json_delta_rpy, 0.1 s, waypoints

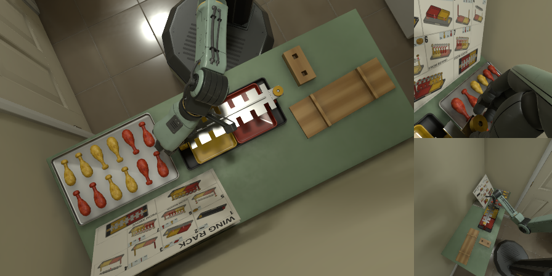R 640 76 1016, -1 -1 -100, 83 -56 0, 26, tips 18 33 149, 32 78 150, 8 79 150, -14 52 67. Base. Camera 720 199 2028, -11 -5 -99, -31 95 -1

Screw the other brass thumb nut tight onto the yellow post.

{"arm": {"position": {"x": -0.5, "y": -1.3, "z": -1.1}, "rotation": {"roll": 0.4, "pitch": -0.3, "yaw": 24.2}, "grip": 0.27, "thumb": {"thumb_x": 0.0, "thumb_y": -1.8, "thumb_z": 0.0}, "index": {"index_x": 0.0, "index_y": 3.3, "index_z": 0.0}, "middle": {"middle_x": 0.0, "middle_y": 2.0, "middle_z": 0.0}, "ring": {"ring_x": 0.0, "ring_y": -2.0, "ring_z": 4.0}}, "base": {"forward": -0.1, "left": 0.0, "turn_left": 0.0}}
